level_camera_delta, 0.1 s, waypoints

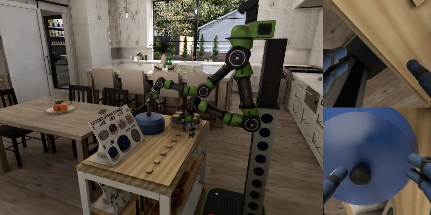R -63 521 1679, 3 100 -1, 88 -3 -48, 84, tips 0 -51 145, 12 50 146, -12 50 147. L 177 576 1294, 1 100 -1, -36 2 93, 84, tips 0 51 145, 12 -50 146, -12 -50 146. Base. Camera 1516, 0 29 96, 100 0 0

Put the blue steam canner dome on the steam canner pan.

R454495486500496501501t500500499i500500500m500500500 L499500464499487500501t500500500i500499500m500499500 B500500500
